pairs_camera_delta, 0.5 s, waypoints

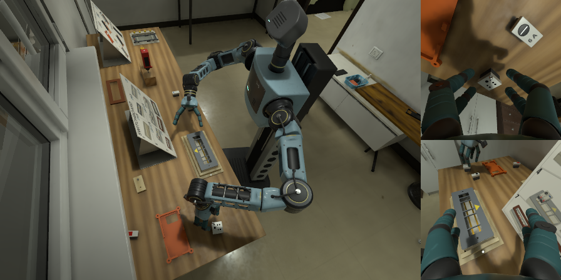R -113 -85 1018, -6 100 -3, -100 -7 -6, 112, tips 19 -66 131, 19 66 131, -19 66 131, -19 -66 131. L -5 323 830, 16 69 71, 51 -67 53, 52, tips 19 33 131, 19 -35 131, -19 -35 131, -19 34 131. Base. Camera 933, 9 -57 -81

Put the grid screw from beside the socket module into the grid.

R: position x=-79 y=-110 z=+22 rotation rx=-3.1 ry=+13.9 rz=+20.0 thumb thumb_x=+0 thumb_y=+1 thumb_z=+0 index index_x=+0 index_y=-1 index_z=+0 middle middle_x=+0 middle_y=-1 middle_z=+0 ring ring_x=+0 ring_y=+1 ring_z=+1 | L: position x=+0 y=+0 z=+0 rotation rx=+0.1 ry=+0.1 rz=+0.1 grip=-33 thumb thumb_x=+0 thumb_y=-16 thumb_z=+0 index index_x=+0 index_y=+17 index_z=+0 middle middle_x=+0 middle_y=+18 middle_z=+0 ring ring_x=+0 ring_y=-16 ring_z=+0 | base forward=+0 left=+0 turn_left=+0.0
